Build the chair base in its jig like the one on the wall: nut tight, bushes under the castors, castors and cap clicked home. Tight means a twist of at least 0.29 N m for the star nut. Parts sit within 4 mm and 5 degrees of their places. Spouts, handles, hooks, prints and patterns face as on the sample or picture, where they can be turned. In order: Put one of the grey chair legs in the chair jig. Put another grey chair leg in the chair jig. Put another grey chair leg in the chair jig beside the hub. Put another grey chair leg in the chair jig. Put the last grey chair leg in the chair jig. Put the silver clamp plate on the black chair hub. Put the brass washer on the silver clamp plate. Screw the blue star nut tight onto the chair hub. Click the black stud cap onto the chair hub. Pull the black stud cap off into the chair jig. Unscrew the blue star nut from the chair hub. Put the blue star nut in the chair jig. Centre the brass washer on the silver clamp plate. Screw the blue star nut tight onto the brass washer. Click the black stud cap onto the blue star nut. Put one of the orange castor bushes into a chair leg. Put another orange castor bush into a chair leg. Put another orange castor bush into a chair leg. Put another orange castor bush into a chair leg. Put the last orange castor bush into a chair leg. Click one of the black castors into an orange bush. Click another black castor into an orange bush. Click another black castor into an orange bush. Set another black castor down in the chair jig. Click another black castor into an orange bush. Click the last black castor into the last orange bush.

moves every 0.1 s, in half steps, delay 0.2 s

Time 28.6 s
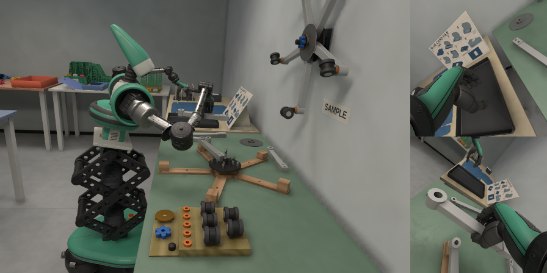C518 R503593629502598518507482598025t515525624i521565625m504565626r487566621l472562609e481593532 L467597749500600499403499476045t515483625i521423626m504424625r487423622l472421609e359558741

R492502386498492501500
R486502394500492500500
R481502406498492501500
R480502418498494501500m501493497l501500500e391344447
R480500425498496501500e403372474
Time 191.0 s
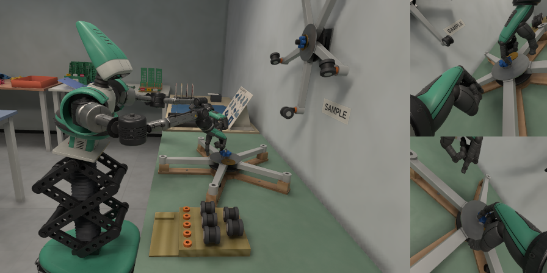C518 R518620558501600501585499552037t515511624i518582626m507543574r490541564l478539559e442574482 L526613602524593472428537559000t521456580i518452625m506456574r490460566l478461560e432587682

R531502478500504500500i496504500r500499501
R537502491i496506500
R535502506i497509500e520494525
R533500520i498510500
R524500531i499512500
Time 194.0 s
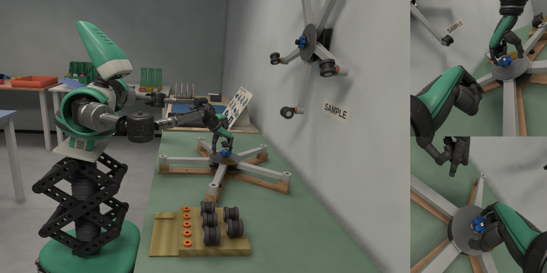C518 R526619563500600501589499546043t515511624i514594624m507543574r490540566l478539559e447573489 L527613602524593472428536559000t521456580i518452625m506456574r490460566l478461560e432587682

R469500480i501489501
R476500469500502500500i499488501
R489500462i499488501
R504500455i497489500
R517500459i497494500
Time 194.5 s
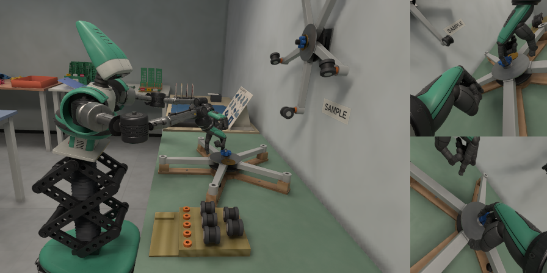C518 R518619561501600501589499546040t515511624i518587626m507543574r490540566l478539559e444572483 L527613603524593472428537559000t521456580i518452625m506456574r490460566l478461560e432587682

R528502467499504502500i497499500
R536500479i497503500
R540500493500504500500i497506500
R538500508i498509500
R533500520i499511500
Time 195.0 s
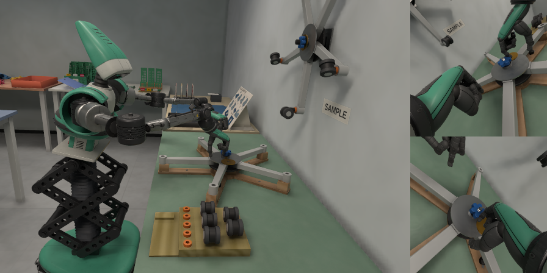C518 R523619553500600501590500544033t515511624i515575625m507543574r490540566l478539559e442573481 L527613602524593472428536559000t521456580i518452625m506456574r490460566l478461560e432587682

R524500533i500513500
R511500545500500500500i501513499
R497500547i502507499e516492525
R485498540
R475496528i503499501
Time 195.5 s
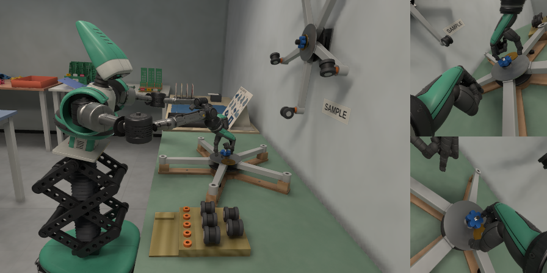C518 R529619558500600501591500543040t515511624i513589625m507543574r490540566l478539559e446573487 L527613602524593472428536559000t521456580i518452625m506456574r490460566l478461560e432587682

R468498518500500500500i503496501
R466498504i502494501
R465498494500502500500i501492501
R469498480i500490501
R476500469i499489501
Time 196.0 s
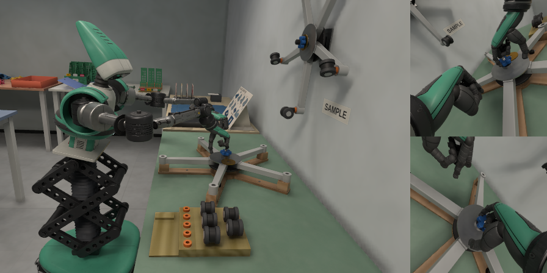C518 R522619564500600501591500542042t515511624i516592625m507543574r490540566l478539559e447572488 L527613602524593472428536559000t521456580i518452625m506456574r490460566l478461560e432587682

R490500459i499489500
R504500455500504500500i498491500
R517500459
R528502469i497500500
R536500481i497504500
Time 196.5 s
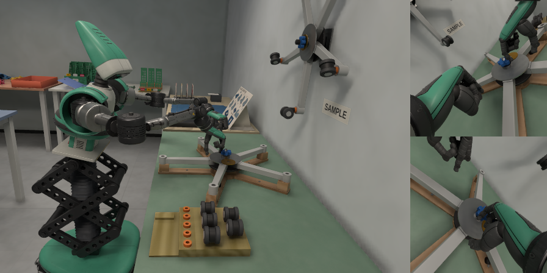C518 R518618556501600501591499542035t515511624i518578626m507543574r490540566l478539559e442572481 L526613602524593472428537559000t521456580i518452625m506456574r490460566l478461560e432587682

R538500495i497508500
R538500508500502500500i498510500e520494525
R533500521500502500500i499513500
R525500534500502500500i500514499
R512500547i500513499
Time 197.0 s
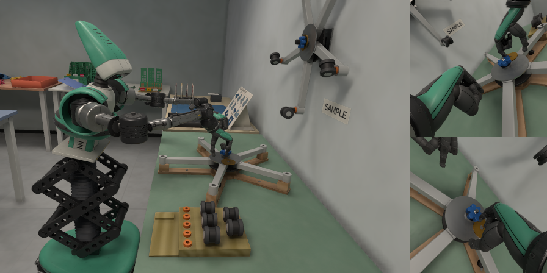C518 R526618553500600501592499540033t515511624i514575625m507543574r490540566l478539559e443572483 L526613601524593472428536559000t521456580i518452625m506456574r490460566l478461560e432587682

R496498545i502506499
R484496538500500500500i503502500
R474496526i503499501
R467498516i503496501
R471498507i502493501
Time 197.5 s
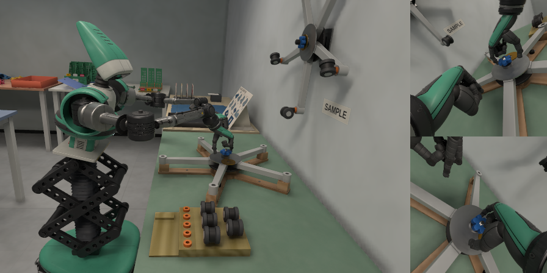C518 R527619563500600501592500539042t515511624i514592624m507543574r490540566l478539559e448572489 L527613602524593472428536559000t521456580i518452625m506456574r490460566l478461560e432587682

R484500503500500500500i501491501
Ri500490501
R499500498i500491501
Ri500491501
R494500493i499491501
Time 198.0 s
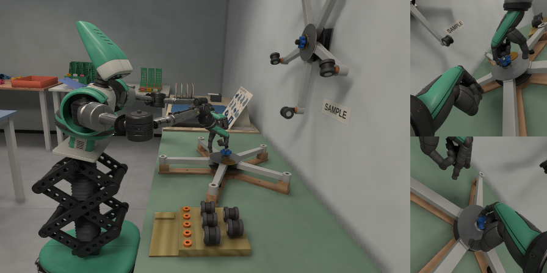C518 R522618564500600501592499539041t515511624i516589625m507543574r490540566l478539559e447572488 L527613602524593472428536559000t521456580i518452625m506456574r490460566l478461560e432587682

R484500488500502500500
R477500478i499492500
R478500467
R488500458498504501500i498493499
R502500458i497497499e483494478
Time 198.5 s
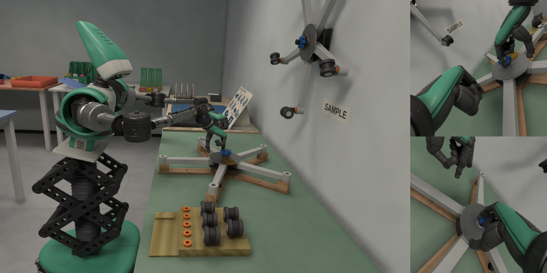C518 R519618563501600501592499539037t515511624i517582626m507543574r490540566l478539559e445572485 L527613602524593472428537559000t521456580i518452625m506456574r490460566l478461560e432587682

R516500462i498500499e490494488
R526500469500502500500i498503499e497496497
R534500480i498506500
R538500493500502500500i498509500
R537500506i499511501
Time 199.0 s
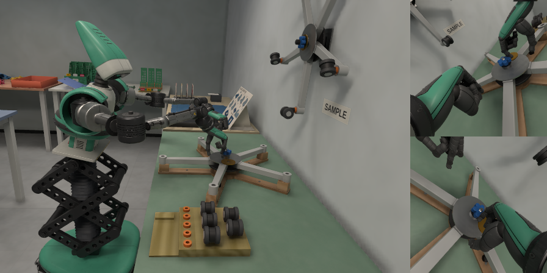C518 R520618555500600501592499538033t515511624i515575625m507543574r490540566l478539559e442571481 L527613602524593472428537559000t521456580i518452625m506456574r490460566l478461560e432587682

R533500520500502500500i500513500
R525500534500502500500i500513500
R511500545i501510500
R498500542500500500500i503505500
R485498536i503501500
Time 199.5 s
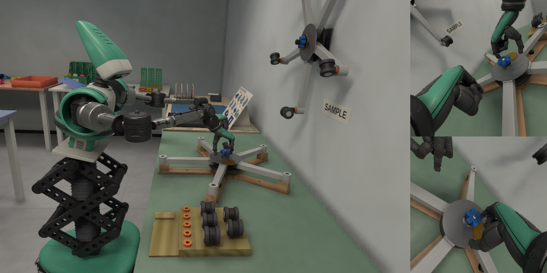C518 R528618557500600501593500536040t515511624i512587625m507543574r490540566l478539559e446571486 L527613602524593472428536559000t521456580i518452625m506456574r490460566l478461560e433587682

R475498528500500500500i503498501
R468498518i502495501
R464498506i502493501
R465498494500502500500i501491501
R470498482i500490501e484492473
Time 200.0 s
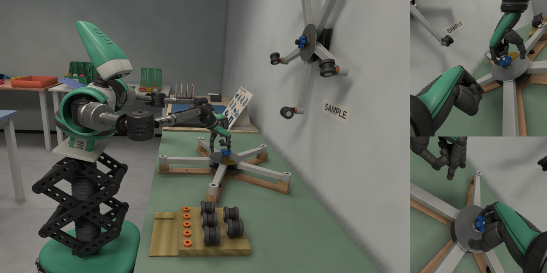C518 R524618564500600501594500535042t515511624i515593625m507543574r490540566l478539559e448571489 L527613602524593472428536559000t521456580i518452625m506456574r490460566l478461560e432587682

R478498469i499489500
R490500459i499489500
R504500455i498492499
R517500459500504500500
R528500469i497502500
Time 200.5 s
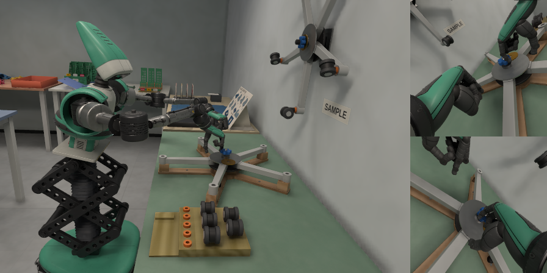C518 R517618560501600501594499535037t515511624i518581626m507543574r490540566l478539559e443571483 L527613602524593472428537559000t521456580i518452625m506456574r490460566l478461560e432587682

R534502482i497505500
R538502493i497508500
R538502508i497511500
R533502521500502500500i498513501
R525502534i500514501
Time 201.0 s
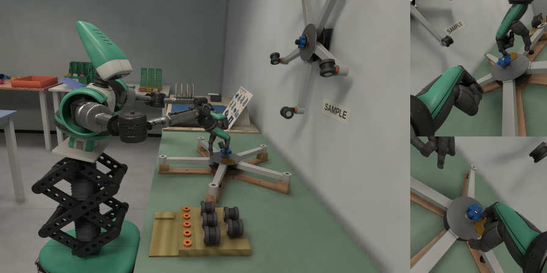C518 R524617553501600501594499534033t515511624i514574625m507543574r490540566l478539559e443571482 L526613602524593472428537559000t521456580i518452625m506456574r490460566l478461560e433587682

R511502545501500502500i501511500
R507500538
R515500523i502500500
R521502508i501496500e511494522
R516504504i501494500
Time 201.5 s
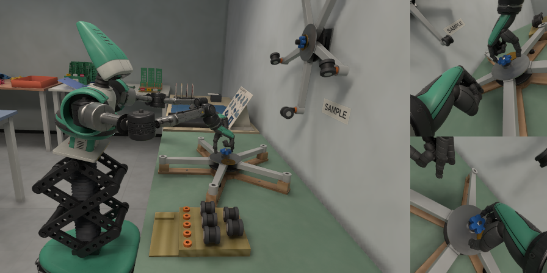C518 R529618562500600501594500533041t515511624i514590625m507543574r490540566l478539559e448572490 L527613602524593472428536559000t521456580i518452625m506456574r490460566l478461560e432587682

Ri500494500
hold
R500498500
hold
hold
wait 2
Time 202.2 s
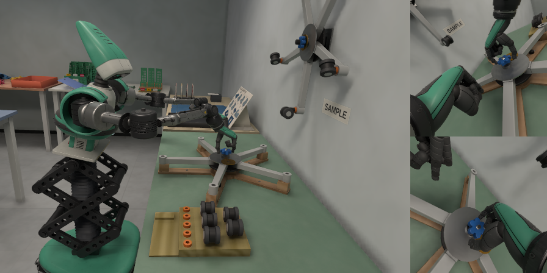C518 R532618562500600501595500533038t515511624i515583625m507543574r490540566l478539559e449571493 L527613602524593472428536559000t521456580i518452625m506456574r490460566l478461560e432587682

hold
R501500502
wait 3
R499498498499508498500t500504500i500495500
R499496498499516498500
R500496500500516500500t500504500i500495500
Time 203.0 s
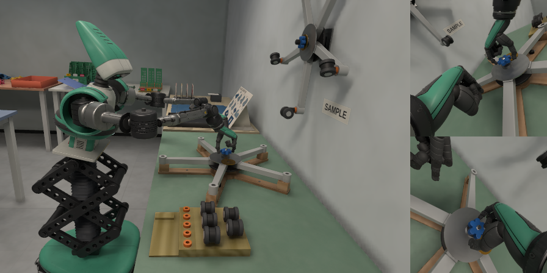C518 R532618562500600501594500533038t515511624i515583625m507543574r490540566l478539559e450571493 L527613602524593472428536559000t521456580i518452625m506456574r490460566l478461560e432587682

R501498502500512500500t500504500i500495500
R500500500500508500500t500504500i500495500
Ri500495500
Rt500504500i500495500
R500498500500496500500i500498500
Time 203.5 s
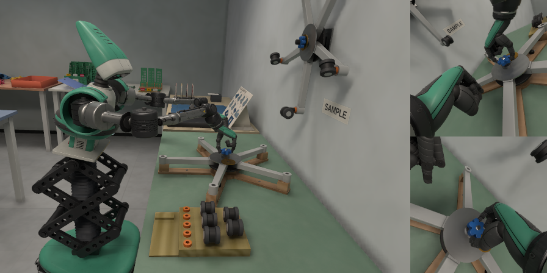C518 R532618562500600501598499522028t515517624i515575625m507543574r490540566l478539559e450570494 L527613602524593472428536559000t521456580i518452625m506456574r490460566l478461560e432587682

R500498500500480500500t500500501i500501500
R498498501500462500500t500504500i501494499m500500499
R498498499500450500500t501510498i502488498m500500497r500500498l501500498
R500496500500446500500t501512498i502487498r500500497
R500492500500458500500t501509498i501489498m500500497r500500497l501501497
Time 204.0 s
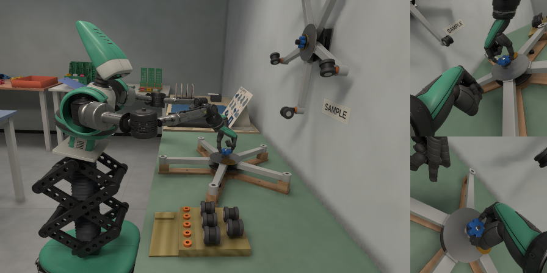C518 R532618562500600501594500534025t515519625i515574625m507543574r490540566l478539559e450571493 L527613602524593472428536559000t521456580i518452625m506456574r490460566l478461560e432587682

R498490501500474500500t501510498i501488497m500500497r500500497
R498492501t501511498m500500497r500500497l500500498
Rm500500497r500500497l500500498
Rm500500497r500500497l500500498
Rm500500497r500501497l500501498
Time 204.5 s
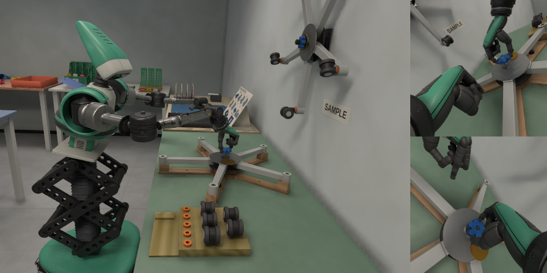C518 R532617562500600501579500561023t515520624i515571625m507543569r490540561l479540556e449573492 L527613602524593472428536559000t521456580i518452625m506456574r490460566l478461560e432587682

R500496500
R500486500i501489498m500500497r500501498l500501498
R498472499e499482498
R491462490500504500500
R481464477500508500500m500501499r499501499
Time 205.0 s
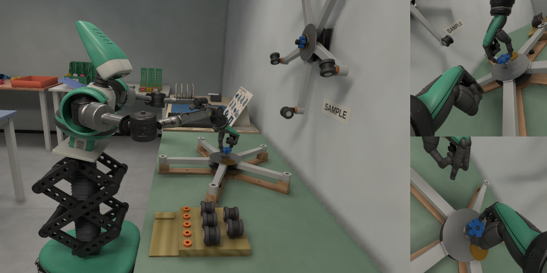C518 R532616562500600501579500561023t515520624i515571625m507543565r490541558l478541553e449573493 L527613602524593472428536559000t521456580i518452625m506456574r490460566l478461560e432587682

R461480451500518500500t501511498i501487497m500502499
R441498426500528500500
R429510415500532500500t502512498i502486497r500502499l500500499
R427512413500534500500t501512498
R429512413500534500500
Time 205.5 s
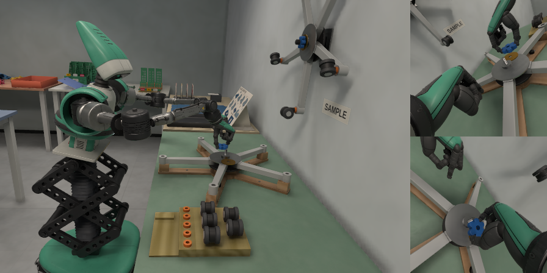C518 R525610553500600501586499551023t515520624i514572625m507545562r490542556l478541552e443570482 L527613602524593472428536559000t521456580i518452625m506456574r490460566l478461560e432587682

R429512413501534502500i502487497
R429516413499534502500
R429522415499534502500
R432536418499532502500
R438552424501530502500
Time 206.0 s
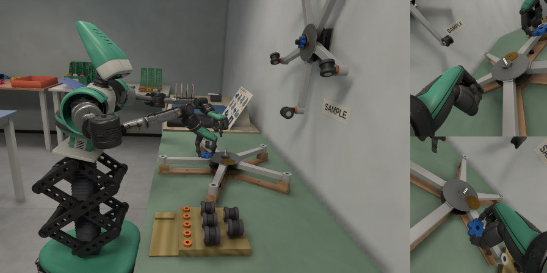C518 R508613534501600501597498526023t516520624i515571625m507545562r490543555l478541551e423571464 L527613602524593472428536559000t521456580i518452625m506456574r490460566l478461560e432587682

R450572437500524500500
R464586454500518500500
R478588473499510502500
R490578486
R496556495
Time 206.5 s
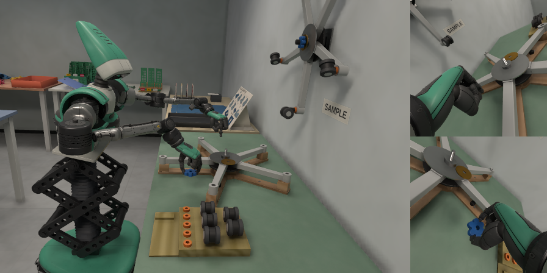C518 R492628514501600501600499500023t516520624i515571625m507545562r490543555l478541551e404574456 L527613602524593472428536559000t521456580i518452625m506456574r490460566l478461560e432587682

R499536498
R501516502
hold
hold
hold
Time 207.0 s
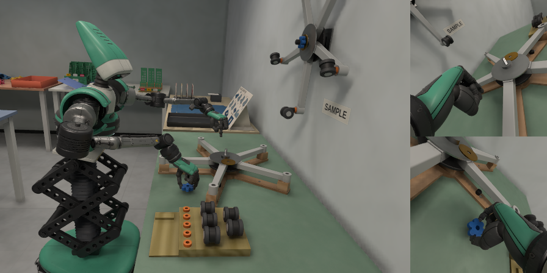C518 R490641513500600500600500498023t516520624i515571625m507545562r490543555l478541551e404576456 L527613602524593472428536559000t521456580i518452625m506456574r490460566l478461560e432587682

hold
R500504500
R500508500
R498512501
R500512500
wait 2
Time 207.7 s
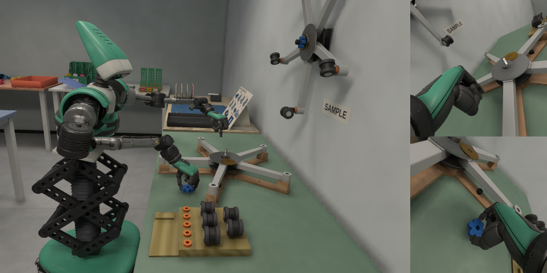C518 R491643513500600500600500498023t516520624i515571625m507545562r490543555l478541551e405576456 L527613602524593472428536559000t521456580i518452625m506456574r490460566l478461560e432587682

hold
Rt500510498i501491498
Rt500503500i500497500
Rt500499500i500501500
Rt500499500i500501500
Rt500498500i500502500
Rt500498500i500502500
